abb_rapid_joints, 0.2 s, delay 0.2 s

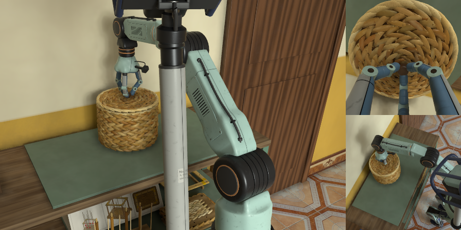R joints -12 31 55 -2 84 -78, 575 119 204, 0 0 -100, 0 100 0, 15, tips 0 -16 145, 13 8 145, -13 8 145. Torso joints 198. Base. Camera -634 481 717, 82 -38 -43, -40 -91 4
MoveAbsJ [-12.1,31.5,54.7,-2.4,83.8,-77.7], vmax, fine, tool0;
g_MoveTo 15.4;
Set_thumb [0.0,-16.3,145.2];
Set_index [12.9,7.9,144.9];
Set_middle [-13.2,8.3,144.6];
Set_torso [197.7];
Set_base [0.0,0.0,0.0];

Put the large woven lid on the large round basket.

MoveAbsJ [-12.1,31.4,54.4,-2.3,84.2,-77.7], vmax, fine, tool0;
g_MoveTo 20.7;
Set_thumb [0.0,-20.0,145.5];
Set_index [15.9,9.7,145.2];
Set_middle [-16.1,10.0,145.1];
